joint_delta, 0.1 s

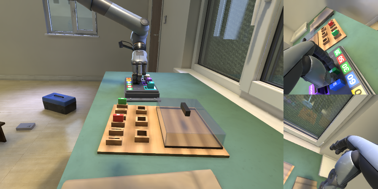R joints 104 48 -56 93 -102 99 -115, 505 21 1368, 0 0 -100, 100 0 0, 96, tips 17 -13 122, 29 106 124, 6 107 125, -18 107 121. L joints -10 71 -12 83 119 -67 -100, 364 475 848, 3 -8 -100, -24 97 -8, 7, tips 16 -35 123, 25 -59 125, 6 -59 125, -14 -43 56. Torso joints 773. Camera 476 -239 1054, -11 93 -36, 99 13 5

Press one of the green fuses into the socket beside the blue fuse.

L498500501501500501500505t501504499i501497499m500496499r500501502
